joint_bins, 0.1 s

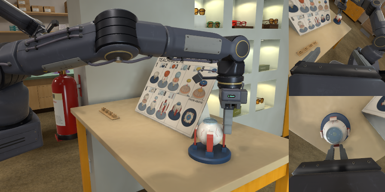R joints 64 62 59 42 114 -84 -144, 463 -657 864, -1 0 -100, 91 42 0, 16. L joints -9 12 -3 118 46 55 90, 370 31 1072, 1 -82 -57, -92 -23 31, 110. Torso joints 514. Base. Camera -157 -869 1103, 75 63 -22, 63 -77 -3

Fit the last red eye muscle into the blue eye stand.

128 128 128 128 128 128 128 24 128 128 128 128 128 128 128 255 128 128 128 128
